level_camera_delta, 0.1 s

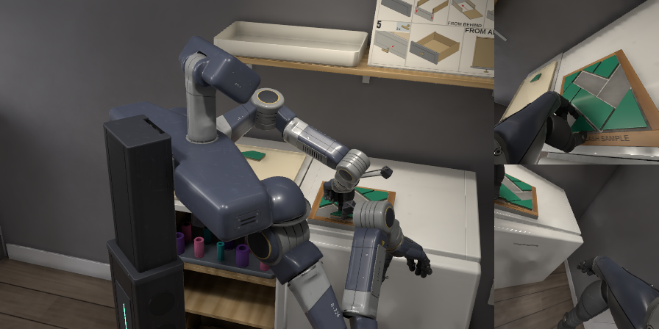R 350 862 1110, 0 100 0, 84 0 54, 96, tips 15 -12 123, 21 106 124, 4 106 125, -13 107 122, -28 104 102. L 281 916 1479, 1 100 0, 10 0 -99, 14, tips 16 -28 125, 16 -68 125, 6 -45 63, -10 -43 56, -22 -42 51. Base. Camera 1808, 0 46 89, 100 -1 0

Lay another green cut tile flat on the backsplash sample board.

R500500500500500500500t500500500 L500504500500500500486t501489497i501510498m500501501r500500500l500500500 B500500500
